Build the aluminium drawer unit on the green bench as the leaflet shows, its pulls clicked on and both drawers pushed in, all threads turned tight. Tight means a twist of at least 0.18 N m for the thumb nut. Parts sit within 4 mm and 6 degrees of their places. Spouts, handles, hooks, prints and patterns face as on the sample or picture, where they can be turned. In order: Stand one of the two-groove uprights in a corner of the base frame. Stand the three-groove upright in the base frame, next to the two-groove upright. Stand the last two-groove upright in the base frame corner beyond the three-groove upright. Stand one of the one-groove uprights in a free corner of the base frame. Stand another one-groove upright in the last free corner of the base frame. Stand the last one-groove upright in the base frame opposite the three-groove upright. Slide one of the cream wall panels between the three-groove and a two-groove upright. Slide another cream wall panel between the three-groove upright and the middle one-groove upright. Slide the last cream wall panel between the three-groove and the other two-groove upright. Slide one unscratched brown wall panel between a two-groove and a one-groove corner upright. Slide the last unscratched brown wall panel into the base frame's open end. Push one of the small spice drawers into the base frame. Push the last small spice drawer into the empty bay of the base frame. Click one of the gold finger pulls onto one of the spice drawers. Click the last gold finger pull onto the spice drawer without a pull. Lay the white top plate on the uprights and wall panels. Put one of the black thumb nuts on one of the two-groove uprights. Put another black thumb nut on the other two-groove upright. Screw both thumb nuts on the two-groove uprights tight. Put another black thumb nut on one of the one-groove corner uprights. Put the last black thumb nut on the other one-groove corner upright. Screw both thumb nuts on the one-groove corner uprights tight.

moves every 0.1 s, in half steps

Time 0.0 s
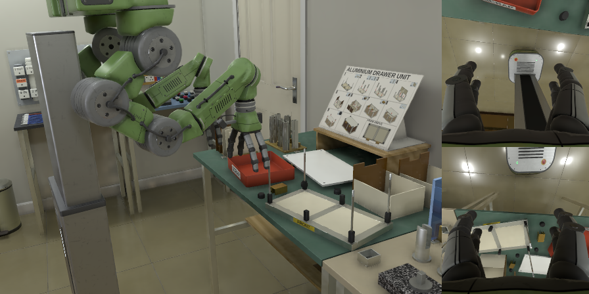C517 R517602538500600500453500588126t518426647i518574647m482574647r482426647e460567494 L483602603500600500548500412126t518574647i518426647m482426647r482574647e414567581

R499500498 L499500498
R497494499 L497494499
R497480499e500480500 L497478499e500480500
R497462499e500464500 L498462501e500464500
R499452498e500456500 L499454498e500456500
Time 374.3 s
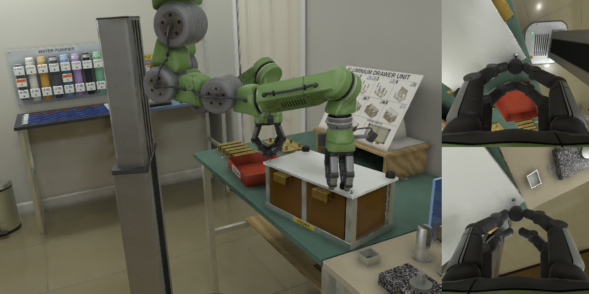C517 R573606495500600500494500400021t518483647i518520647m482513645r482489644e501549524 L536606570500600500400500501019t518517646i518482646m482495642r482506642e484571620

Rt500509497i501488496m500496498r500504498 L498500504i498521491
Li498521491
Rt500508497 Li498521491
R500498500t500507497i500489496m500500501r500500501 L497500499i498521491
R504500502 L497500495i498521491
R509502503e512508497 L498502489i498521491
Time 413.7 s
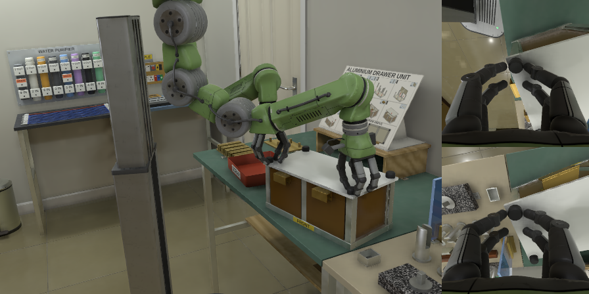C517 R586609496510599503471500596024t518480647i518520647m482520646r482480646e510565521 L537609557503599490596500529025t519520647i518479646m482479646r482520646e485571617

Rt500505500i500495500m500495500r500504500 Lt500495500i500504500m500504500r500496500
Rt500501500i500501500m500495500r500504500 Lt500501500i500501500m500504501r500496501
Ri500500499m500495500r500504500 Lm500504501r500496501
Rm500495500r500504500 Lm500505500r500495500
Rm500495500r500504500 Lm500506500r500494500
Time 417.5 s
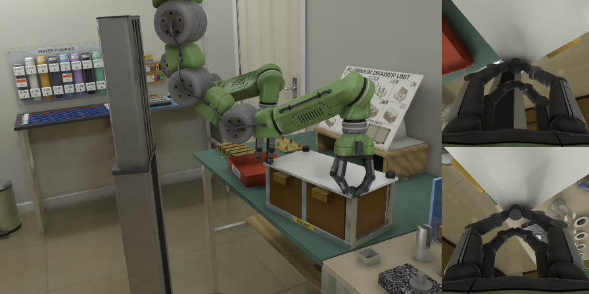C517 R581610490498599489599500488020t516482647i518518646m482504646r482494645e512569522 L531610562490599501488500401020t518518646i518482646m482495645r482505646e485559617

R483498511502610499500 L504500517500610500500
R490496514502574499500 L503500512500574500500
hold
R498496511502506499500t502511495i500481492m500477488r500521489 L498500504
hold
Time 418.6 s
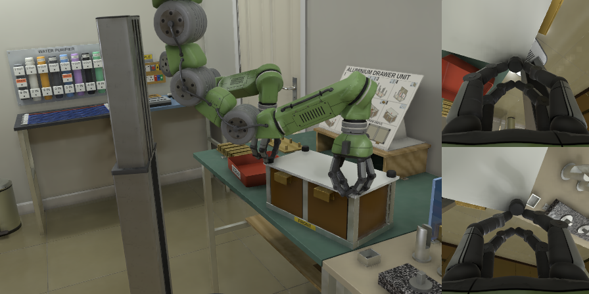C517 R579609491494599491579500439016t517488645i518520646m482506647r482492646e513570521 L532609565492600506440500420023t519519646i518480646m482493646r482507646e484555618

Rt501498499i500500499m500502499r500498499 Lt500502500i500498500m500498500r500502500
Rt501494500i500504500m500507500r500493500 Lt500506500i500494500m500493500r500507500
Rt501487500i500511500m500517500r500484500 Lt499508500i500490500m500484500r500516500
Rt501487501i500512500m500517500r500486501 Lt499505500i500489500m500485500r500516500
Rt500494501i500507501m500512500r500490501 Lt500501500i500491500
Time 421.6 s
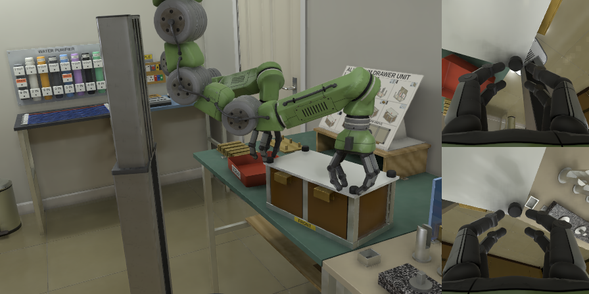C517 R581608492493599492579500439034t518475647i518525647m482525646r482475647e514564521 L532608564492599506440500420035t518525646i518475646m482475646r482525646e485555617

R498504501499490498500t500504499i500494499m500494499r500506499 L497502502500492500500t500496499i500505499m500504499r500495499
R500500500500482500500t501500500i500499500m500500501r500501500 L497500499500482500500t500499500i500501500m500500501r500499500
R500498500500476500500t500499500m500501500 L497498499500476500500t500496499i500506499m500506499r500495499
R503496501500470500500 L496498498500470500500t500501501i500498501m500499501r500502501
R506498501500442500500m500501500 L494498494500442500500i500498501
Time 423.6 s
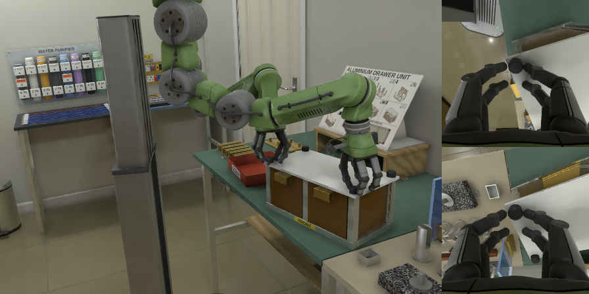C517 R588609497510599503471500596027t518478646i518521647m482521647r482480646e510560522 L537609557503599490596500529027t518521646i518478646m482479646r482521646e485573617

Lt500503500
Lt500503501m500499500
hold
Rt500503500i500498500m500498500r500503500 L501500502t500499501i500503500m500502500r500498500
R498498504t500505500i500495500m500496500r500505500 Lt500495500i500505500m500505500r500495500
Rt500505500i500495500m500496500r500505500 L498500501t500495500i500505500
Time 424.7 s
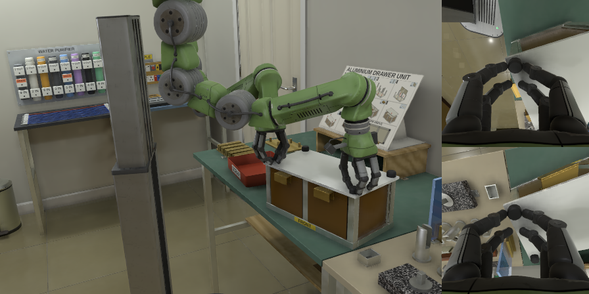C517 R588609497510599503471500596023t518479647i518519647m482514646r482488647e510560522 L537609557503599490596500528024t518519647i518479647m482488647r482512647e485573617

Rm500496500r500505500 Lm500505500r500495500
Rm500496500r500505500 Lm500505500r500495500
Rm500495500r500505500 Lm500505500r500495500
Rm500495500r500504500 Lm500502500r500497500
Rm500495500 Lt500486494i500519493m500518490r500482490
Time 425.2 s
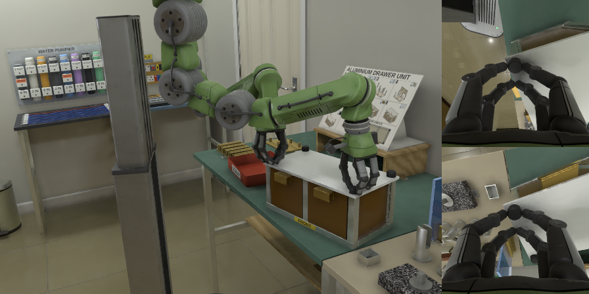C517 R588609497510599503471500596023t518479647i518519647m482508647r482494647e510560522 L537609557503599490596500528023t518519647i518479646m482493647r482507647e485573617

Rt500506498i500491497m500492496r500509496 Lt500473486i500537481m500534476r500466476
Rt500520492i500471487m500474484r500528483 Lt500464479i500546469m500543463r500457463
R498498501500500500500t500531484i500457473m500460469r500541467 Lt500466480i500545470r500459465
Rt500534480i500453467m500457464r500544461 Lm500542465
Rt500534480r500544461 Lm500541465
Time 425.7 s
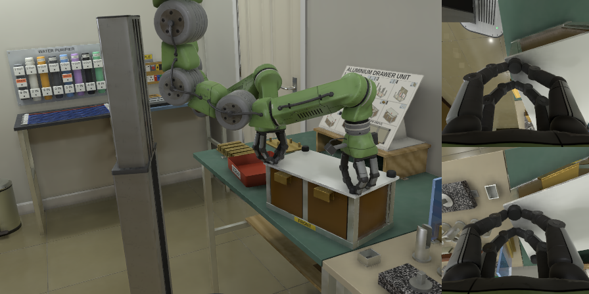C517 R588610497510599503471500596018t518482646i518516646m482505645r482496646e510560522 L537610557503599490596500528018t518516646i518482645m482495645r482504645e485573617

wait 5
R498494501
hold
hold
R498494497500538500500 L488498501500546500500
R499496491500570500500 L483500500500592500500
R498496494498558501500 L479500502500616500500
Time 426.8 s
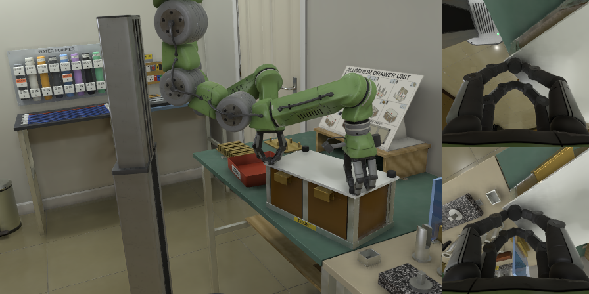C517 R588610496510599501501499600018t518483645i518516646m482505645r482497646e510561522 L535610557499599490599500488018t519516645i518482645m482495645r482504645e485572617

R496496498497524499500 L480500506500612500500
L486500507500572500500
L492498506498530501500
R498496501
hold
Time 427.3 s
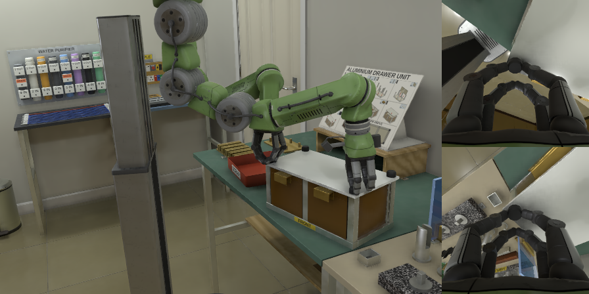C517 R588610496510599500505500600018t517482645i518516646m482505645r482497646e510561522 L533610558494599491585500448018t520516645i518482645m482495645r482504645e485569617

R497496499500508500500
R497494495500540500500
R494494492498574501500 L497500502
R492494488498594501500
R491494490499592498500 Li501545470
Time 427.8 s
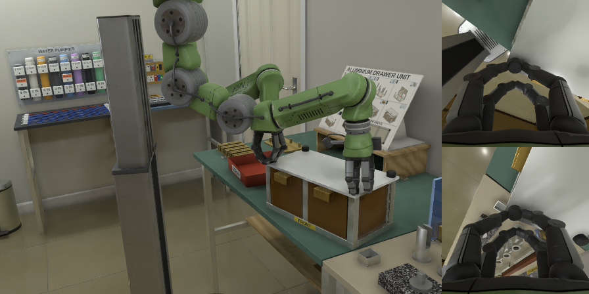C517 R587610494508600495554500584018t517482646i518516646m482505645r482497646e510563522 L533610558494599491586500448018t520516645i518482645m482495645r482504645e485569617

R493494493499560498500 Li501545469
R496494498498526501500 Li501545470
Li501545469
Li502545470
R493494504500504500500 Li502545470
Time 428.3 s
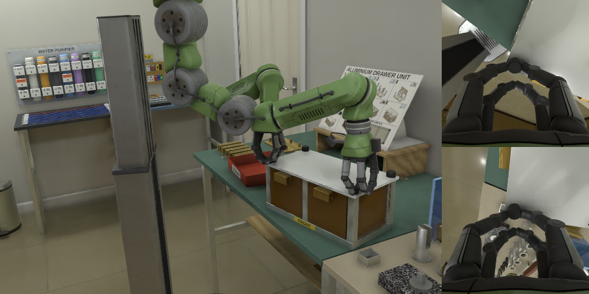C517 R587610492508599493569500573017t517482646i518516646m482505645r482497646e511563522 L533610558494599491586500448018t520516645i518482645m482495645r482504645e485569617

R491494501500528500500 Li502545469
R489494498500556500500t502533481i499454468 Li502545469
R487494499500570500500i499454468 Li502545469
R487494502501568502500i498455468 Lt498468481i502545469
R488496508501546502500i498457469 Li502546469
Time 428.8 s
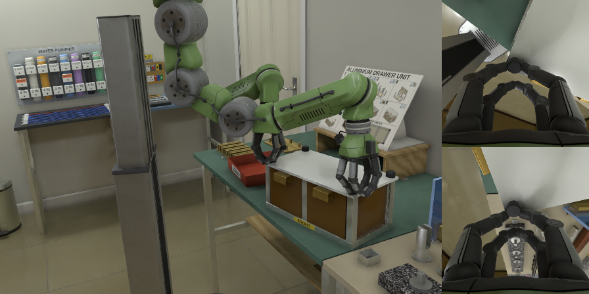C517 R586610490504599489594500534013t517484645i518513645m482505645r482497646e511564522 L533610558494599492586501449018t520515645i518481645m482495645r482504645e485569617

Ri498457469 Li502546469
Rt502532481i498458470 L497498502i502546469
Li503546469
R494494516504498502500t501525487i500466479m500465476r500536474 Li503546469
R495490518504490502500t500507497i500488495m500487494r500514493 Lt498469482i503546469
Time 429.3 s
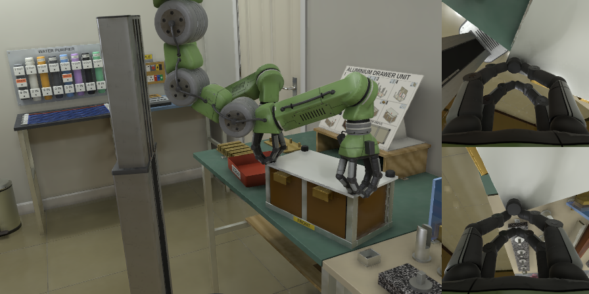C517 R585610490503599488595500530009t517486645i518512645m482506645r482496646e512565522 L533610558494599492586501449018t519515645i518481645m482495645r482504645e485569617

R495488518503482501500t500497500i500501500m500500501r500499500 Li503546469
R495488518503476501500t500497500i500501500m500501500e498488501 Li503546469
R497492514503474501500t500498499i500501499m500501499r500499499 Li503546469
R498500508503476501500t500499500i500500499m500502499r500499499 Li503546469
R499506503501480502500t501495501i500505500m500507500r500494500 Li503546469
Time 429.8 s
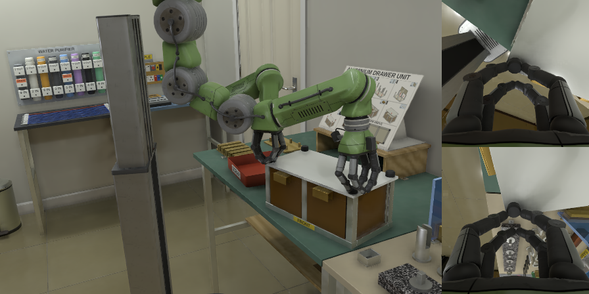C517 R586608492506599491587500549019t517480645i518516645m482509645r482493646e511563522 L533610558494599491586500449018t519515645i518481645m482495645r482504645e485569617

R499506503501484502500t501490501i500510500m500515500r500485500 Li503546469
R499504503500484500500t502493501i500507501m500510501r500488501 Li503546469
R499500503500484500500m500508501r500490501 Li503546469
R499498503500484500500t501502500i500500501r500495500 Li503546469
Rt500504500i500499500 Li503546469
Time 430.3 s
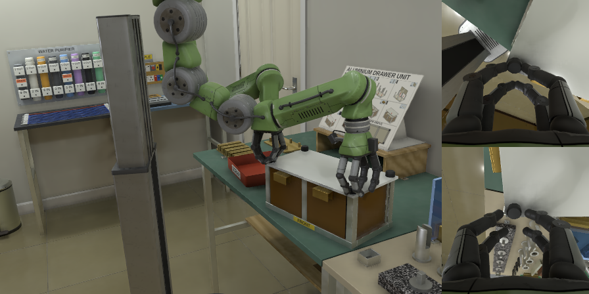C517 R586609493506599492580500560034t519474646i518523647m482521647r482479647e511563522 L533610558494599491586500449018t519515645i518481645m482495645r482504645e485568617

Rt500505500 Li503546469
Ri500499500 Li503546469
Li503546468
Li503546468
Li503546468
R497500499 Li503546468
Li503546468
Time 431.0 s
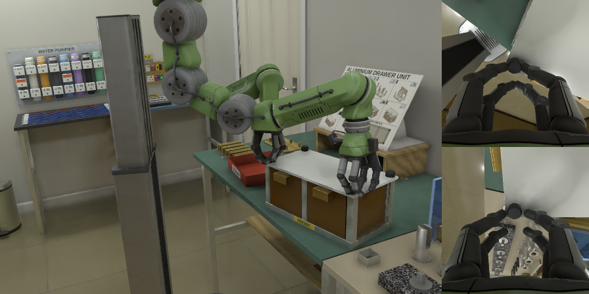C517 R586609492506599492580500560028t519478646i518522647m482522647r482478646e511563522 L533610558494599491586500449018t519515645i518481645m482495645r482504645e485568617

Li504546468
R498500501 Li504546468
Li504546468
Li504546468
R497498502 Li504546468
R495498503 Li504546468
R493498504t500505500i500495500m500495500r500505500 Li504546468
Li504546468
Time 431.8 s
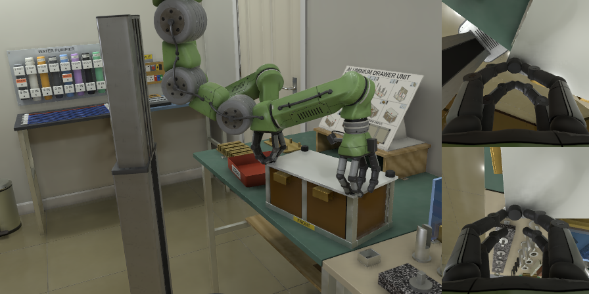C517 R586609493506599492580500560026t519479647i518521647m482521647r482479646e510563523 L533610558494599491586501449018t519515645i518481645m482495645r482504645e485568617

Rt500505500i500495500m500495500 Li504546468
Rt500499500i500500499m500495500r500505500 Li504546468
Rm500495500r500505500 Li504546468
Rm500495500r500505500 Li504546468
Rm500495500r500505500 Li504546468
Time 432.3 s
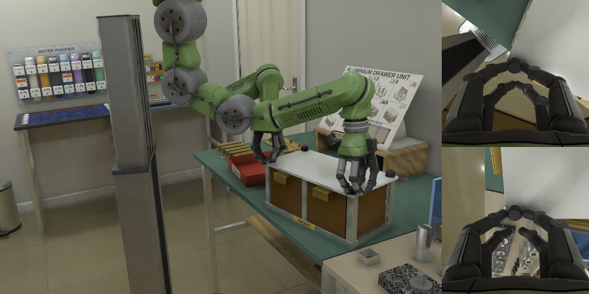C517 R586609493506599492580500560025t519479647i518520646m482513647r482487647e510563523 L533610558494599491586501449018t519515645i518481645m482495645r482504645e485568617

Ri500501501m500495500r500505500 Li504546468
Rm500495500r500505500 Li504546468
Rm500495500r500505500 Li504546468
Rm500495500r500505500 Li504546468
Rt500508498i500490497m500491496r500509496 Lt499469483i504546468
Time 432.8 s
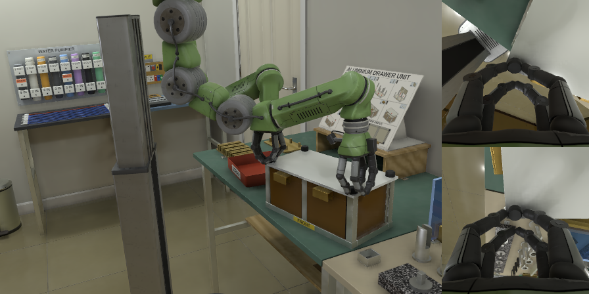C517 R586609493506599492580500560025t519480647i518521647m482506647r482493647e510563523 L533610558494599491586500449018t519515645i518481645m482495645r482504645e485569617

Rt500522490i500470486m500472482r500527483 Li504546468
Rt500533482i500456473m500459467r500541468 Li504546468
Rt500535479i500454468m500457462r500543463 Li504546467
Rm500457463 Li504546467
Li504546467
Rr500542465 Li504546467
Li504546467
Li504546467
Li504546467
R498494501 Li505546467
Li505546467
Li505546467
Li505546467
Li505546467
R498494501500504500500 Li505546467
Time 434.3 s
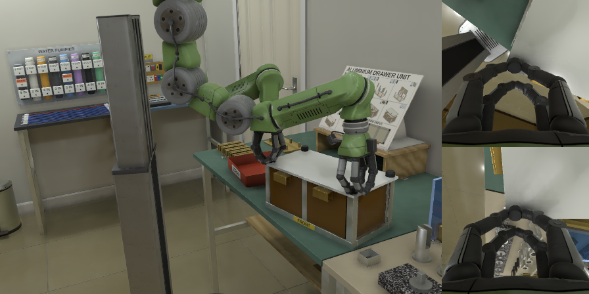C517 R586610493506599491580500560018t519483646i518517646m482504645r482495645e510564523 L533610558494599491586500449018t519515645i518481645m482495645r482504645e485569617

R496494501500526500500 Li505546467
R492494498502552499500 Li505546467
R492494498502566499500 Li505546467
R490494500500564500500 Li505546467
R494494499500542500500 Li505546467
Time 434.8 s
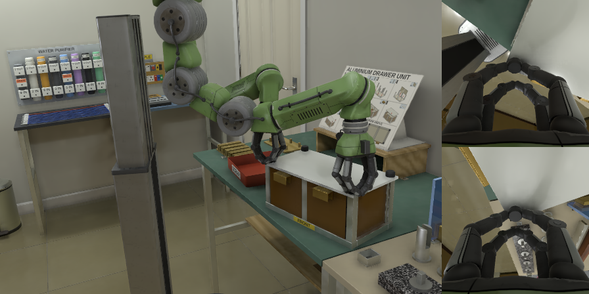C517 R584610493502599490598500520018t517483646i518517646m482504645r482495645e511564523 L533610558494599491586500449018t519515645i518481645m482495645r482504645e485569617

R497494499500518500500 Li505546467
Li505546467
Li505546467
Rt501526486i500464479m500465475r500534475 Lt499476488i502538478m500534476r500467476
Rt500509497i500486495m500487494r500513494 Lt500491497i502515495m500513494r500487494
Rt500499500i500500501m500500501r500500501 Lt500501500i500500501m500500501r500500501
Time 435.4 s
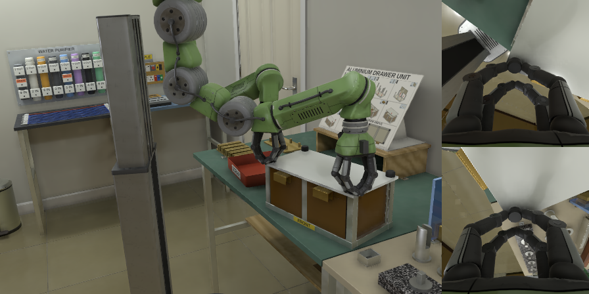C517 R584610493502599490598500517019t517482646i518517646m482505646r482494646e511564523 L533610558494599491586500448020t519516646i518480646m482495646r482505645e485569617

R499492498t500499500i500501500m500501500r500499500 L498496501t500501500i500499500m500499500r500501500
R498492497t500499499i500501499m500501499r500499499 L498496501t499502499i500499499m500499499r500501499
R497490499500502500500t500500499i500501499m500501499r500499499 L498492501i500499499m500499499r500501499
R497488502t500496500i500505500m500506500r500494500 L498486501t500505500i500496500m500493500r500506500
R494478502t501492500i500508500m500515500r500485500 L499476503t500508501i500492500m500484501r500516501
